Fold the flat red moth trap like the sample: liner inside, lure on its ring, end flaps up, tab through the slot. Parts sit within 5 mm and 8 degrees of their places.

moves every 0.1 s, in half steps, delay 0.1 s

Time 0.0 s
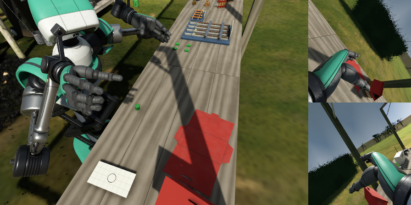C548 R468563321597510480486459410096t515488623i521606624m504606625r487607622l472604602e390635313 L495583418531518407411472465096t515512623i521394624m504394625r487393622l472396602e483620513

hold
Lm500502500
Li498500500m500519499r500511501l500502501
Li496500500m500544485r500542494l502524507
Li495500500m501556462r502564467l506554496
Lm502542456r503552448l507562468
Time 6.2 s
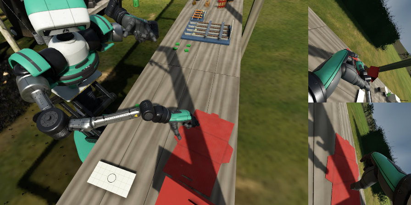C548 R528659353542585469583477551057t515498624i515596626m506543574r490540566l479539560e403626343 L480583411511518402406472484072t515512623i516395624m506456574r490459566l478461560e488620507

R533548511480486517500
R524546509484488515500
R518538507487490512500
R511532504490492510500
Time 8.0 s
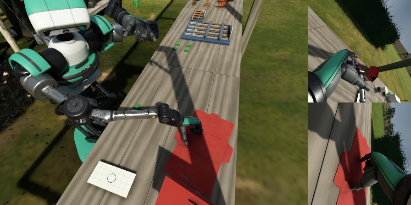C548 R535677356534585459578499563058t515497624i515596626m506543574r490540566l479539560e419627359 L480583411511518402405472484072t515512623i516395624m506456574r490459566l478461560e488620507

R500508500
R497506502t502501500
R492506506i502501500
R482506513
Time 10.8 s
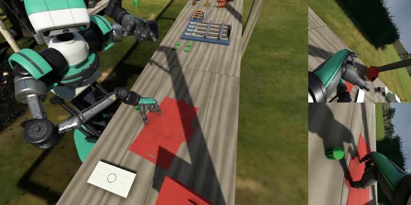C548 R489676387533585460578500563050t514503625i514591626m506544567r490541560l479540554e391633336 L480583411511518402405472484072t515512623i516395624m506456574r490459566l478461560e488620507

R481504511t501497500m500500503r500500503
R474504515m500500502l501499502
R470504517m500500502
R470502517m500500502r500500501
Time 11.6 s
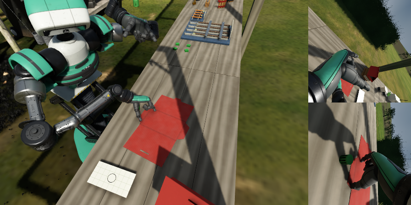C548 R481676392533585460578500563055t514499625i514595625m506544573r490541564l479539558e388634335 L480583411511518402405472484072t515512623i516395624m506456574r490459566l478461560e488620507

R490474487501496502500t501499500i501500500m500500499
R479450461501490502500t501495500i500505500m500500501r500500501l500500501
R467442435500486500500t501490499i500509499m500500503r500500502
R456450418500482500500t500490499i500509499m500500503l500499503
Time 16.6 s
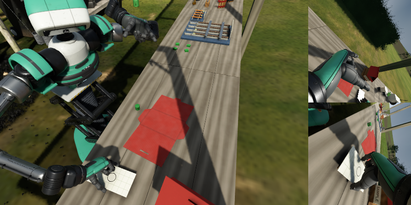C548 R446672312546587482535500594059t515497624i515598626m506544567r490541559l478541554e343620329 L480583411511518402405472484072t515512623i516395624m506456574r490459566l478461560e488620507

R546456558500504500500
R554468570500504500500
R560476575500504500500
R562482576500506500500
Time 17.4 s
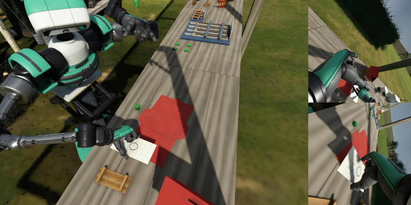C548 R469660340545587479542500591059t515497624i515598626m506544567r490541559l478541554e357619327 L480583411511518402405472484072t515512623i516395624m506456574r490459566l478461560e488620507

R559496576
R559496573500504500500
R555498571499506498500e566494511
R552500566e562492514
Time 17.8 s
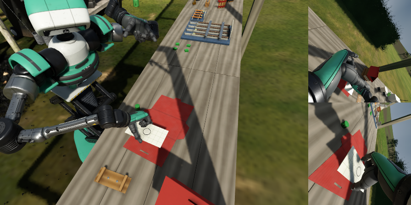C548 R483660357544587477545501589059t515497624i515598626m506544567r490541559l478541554e372620328 L480583411511518402406472484072t515512623i516395624m506456574r490459566l478461560e488620507

R548500561500504497500e559496516
R544502557502504499500
R540502550
R535502544500502500500
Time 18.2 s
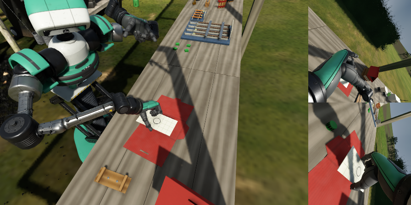C548 R494660371543587476548500588059t515497624i515598626m506544567r490541559l478541554e385619331 L480583411511518402406472484072t515512623i516395624m506456574r490459566l478461560e488620507

R527504537
R520506527499502498500
R511506514
hold
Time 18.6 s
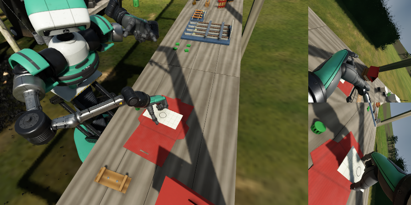C548 R500661379543587475549501587059t515497624i515598626m506544567r490541559l478541554e393620335 L480583411511518402406472484072t515512623i516395624m506456574r490459566l478461560e488620507

hold
hold
hold
R498520501502502499500
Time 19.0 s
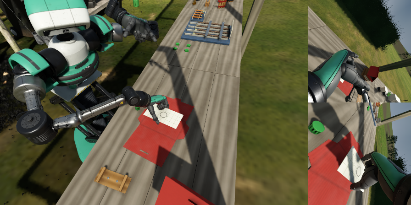C548 R500661379543587475549500587059t515497624i515598626m506544567r490541559l478541554e394620335 L480583411511518402405472484072t515512623i516395624m506456574r490459566l478461560e488620507

R497542502502502496500
R498550501501500494500e494516499
R498546501499500496500
R498536501499502496500
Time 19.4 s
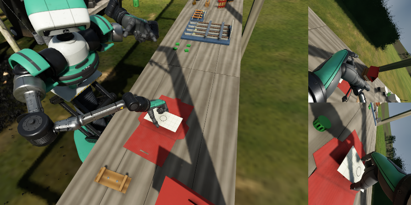C548 R500670380545586475550499587059t515497624i515598626m506544567r490541559l478541554e393623335 L480583411511518402405472484072t515512623i516395624m506456574r490459566l478461560e488620507

R498528501
R498516501
hold
hold
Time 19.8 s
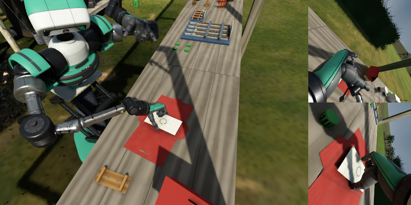C548 R500675380546585475551498586059t515497624i515598626m506544567r490541559l478541554e392625335 L480583411511518402405472484072t515512623i516395624m506456574r490459566l478461560e488620507

hold
hold
R498498501
R498496501t500505501i500497501
Rt500501500i500499500
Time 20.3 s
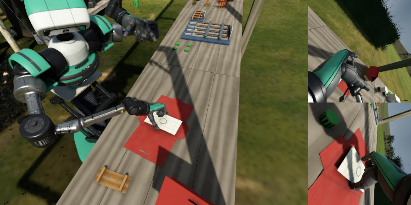C548 R500675380546585475551498586059t515497624i515598626m506544567r490541559l478541554e392625335 L480583411511518402405472484072t515512623i516395624m506456574r490459566l478461560e488620507

Rt500499500i500501500
Rt500498500
Rt500498500i500502500
Rt500497500i500502500
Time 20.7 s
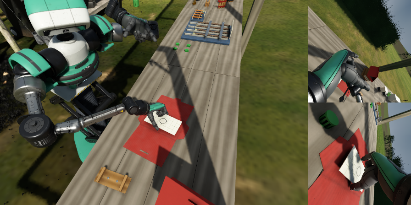C548 R500675380546585475551498586061t515496624i515600625m506544567r490541559l478541554e392625335 L480583411511518402405472484072t515512623i516395624m506456574r490459566l478461560e488620507

Rt500494499i500505498m500500502r500500502l500500501
Ri500503499m500500505r500498503l500500502
Ri500503499m500500506r500498503
Rt500499500r500499503l500500502
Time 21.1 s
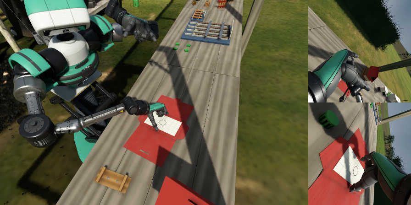C548 R500675380546585475551498586068t515490623i515602625m506544569r490541561l478541555e392625335 L480583411511518402405472484072t515512623i516395624m506456574r490459566l478461560e488620507

Rm500500503
Rr500500502l500500502
Rr500500502
hold
Rl501499502
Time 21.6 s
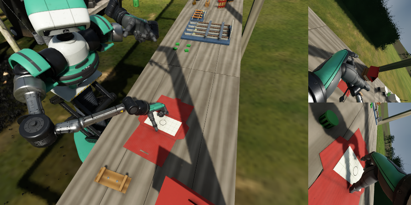C548 R500675380546585475551498586069t515489623i515603625m506544574r490540565l478540558e392625335 L480583411511518402405472484072t515512623i516395624m506456574r490459566l478461560e488620507

Rr500501501
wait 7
R500490500
R500480500
R500476500
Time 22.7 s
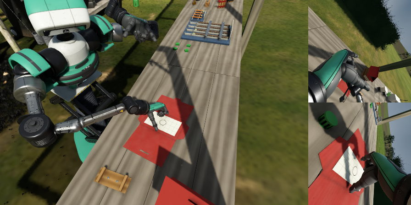C548 R500673380546585475551498586069t515489623i515603625m506544574r490540566l479540560e392625335 L480583411511518402405472484072t515512623i516395624m506456574r490459566l478461560e488620507

R497482500
R499490498
R500496500
hold
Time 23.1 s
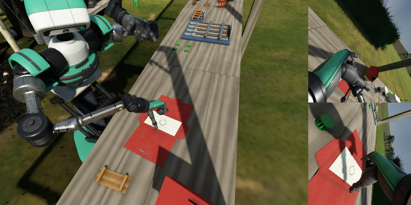C548 R500670380546585475551498586069t515489623i515603625m506544574r490540566l479540560e392623335 L480583411511518402405472484072t515512623i516395624m506456574r490459566l478461560e488620507

hold
R501482494514516499500t500506501i500497501 L522516466510512493500t500497501i500502501
R500468487528532501500t500511501i500492501 L544536435520524487500t500492501i499508501
R499468476534540502500t500514500i500488501 L546560428525530484500t500489501i500511501
R496472468534542502500t500512496i500490498 L535578437527532483500t500488501i500512501e494528512
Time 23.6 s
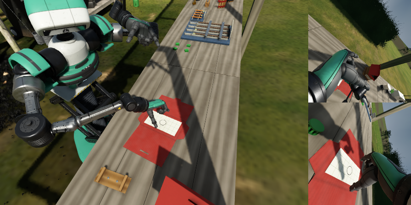C548 R500667379543587478560490579062t515494624i515599626m506544574r490540566l479540560e390623334 L484587405504525403403477490067t515509624i515398625m506456574r490459566l478461560e488622507

R494478462537544503500t500511490i500491492 L516596458529532481500t500488500i500513500e491528524
R493482458537544503500t501512483i500490485 L499606481529532481500t500488500i500513500e487528537
R494490455537544503500t501509486i501489484 L484612499529534481500t500489500i500512500e483526548
R495492454537544503500t501510491i501490489 L477608512529534481500t500499500i500501500e481520551
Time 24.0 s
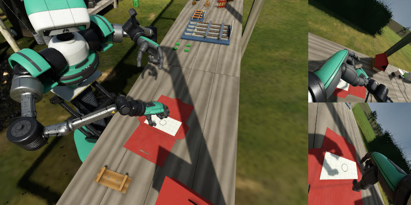C548 R499662371536593490582473550038t516511615i515583618m506544574r490540566l479540560e384625332 L488608395486545412401490511044t515494625i515415625m506456574r490459566l478461560e486628511

R494496455537546503500t500511497i501490496 L473604520527532483500t500491500i500508500m500500499r500500499l501500499e481512549
R493500453536546501500t501511499 L468602524527530483500t499500500i500502500m500500501r500501500l501500500e482508546
R493500453536544501500i501495500 L469596525527530483500t500497500i500504500m500500501
R495500456534542502500t500503500 L469588525525530484500i500501500r500500501
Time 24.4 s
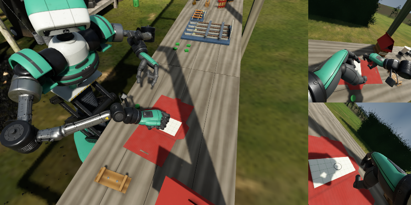C548 R497662361534594505593466511019t517524607i517571608m506544574r490540566l479540560e378627330 L481632400473565428406498533032t515486625i515423625m506456574r490460565l479461559e482632522

R493504458532540503500t499495500i500497499m500500499r500500499l500500499 L471584524524528485500t501488498i501512498m500500498r500499499l500500499
R493504460531538502500t499496500i500498500m500500501r499500500l500499500 L475578523522524486500t500499500i499500500m500500499r500499500l499500500
R494504465528534501500t500501500i500497500m500500501e486504498 L481570519519522489500t500499500i500497500l500500501
R495504466527532503500m500500501 L484562515517520490500i499494501m500500501r500500501l500500501
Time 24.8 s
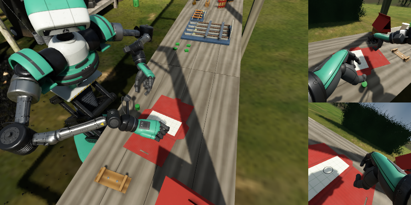C548 R496662352536592518592469474017t516524607i517568607m506544574r490540566l479539559e373630330 L475651406469579447415501552023t516481624i516429625m506457573r490459565l479461559e479633527

R495502469524530502500t501500500i500499500 L488554511514516492500
R495504474521526502500t501502499i501497499m500500498r500500499l500501499 L493542508511512494500
R497502480516520501500t501501500i500499500m500500499r501500500l500501500 L496522505506506495500
R498502484513516500500t500501499i500498499 L498506501
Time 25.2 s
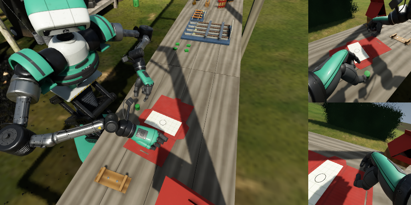C548 R495663346540588526583478450014t517526607i517566608m506543574r490540566l479539560e371631330 L472663409468586460422500563029t515484624i515423626m506457574r490459566l478461560e478635528

R497502492507510500500t500501500i500501500m500500501l501500500
R498500497
hold
hold
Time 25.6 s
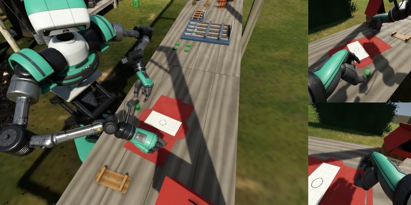C548 R495663344542586528579481442012t517528606i518565607m506543574r491540566l479539559e371632330 L472664409469587461422500563029t515484624i515423626m506457574r490459566l478461560e478635528

hold
L497514500t500496500i500503500l501500499
L492530499t500491499i501508499m500500498r500500498l501500498
L488536494501500502500t500498500i500501500m500499500r500501500l501500500e499510496
L487536490i500499500m500500501
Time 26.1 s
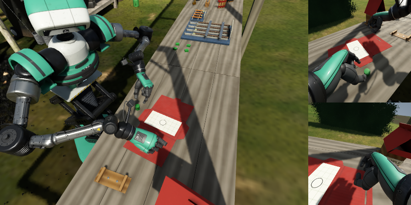C548 R495663344542586528579481442012t517528606i518566607m506543574r491540566l479539559e371632330 L471667409469587461422500563024t515480624i515426625m506457574r490460566l479461559e477636528

L489532488m500500501r500500501l500500501
L490530490t500502500
L491522492
L494514495
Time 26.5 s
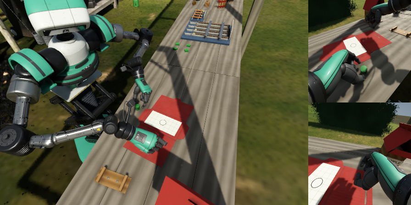C548 R495663344542586528579481442012t517528606i518566607m506543574r491540566l479539559e371632330 L469675407468587462423499563025t515481624i515425625m506456574r490460566l479461560e477640526

L498506497
hold
L500500500
Lt500497500i500503500
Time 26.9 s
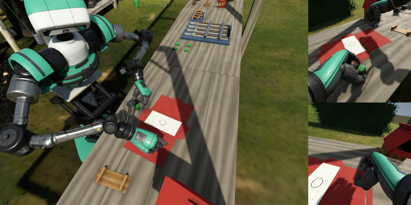C548 R495663344542586528579481442012t517528606i518566607m506543574r491540566l479539559e371632330 L468677406468587462423500563026t515481624i515425625m506456574r490460566l479461560e477641525

Lt500491500i500508500
Lt500488500i500512500
Lt500489500i500512500
Lt500495500i500506500
Lt501497499i501505499m500500499r500500499l500500499
